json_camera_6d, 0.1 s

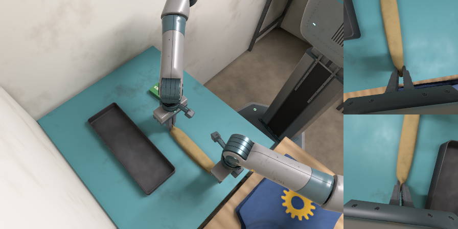R -5 50 992, -1 51 86, -74 57 -35, 6. L 183 229 890, -1 51 86, 75 -57 34, 13. Base. Camera 899, 1 -51 -86
{"right": {"position": [-0.005, 0.050, 0.992], "rotation": [0.669, 0.643, -0.373, -0.743, 0.573, -0.345], "gripper": 0.006}, "left": {"position": [0.183, 0.229, 0.890], "rotation": [-0.663, -0.648, 0.375, 0.748, -0.568, 0.342], "gripper": 0.013}, "base": [0.000, 0.000, 0.000]}

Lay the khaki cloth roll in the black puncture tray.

{"right": {"position": [-0.006, 0.039, 0.974], "rotation": [0.669, 0.643, -0.373, -0.743, 0.573, -0.345], "gripper": 0.004}, "left": {"position": [0.184, 0.219, 0.873], "rotation": [-0.664, -0.648, 0.375, 0.748, -0.569, 0.341], "gripper": 0.009}, "base": [0.000, 0.000, 0.000]}
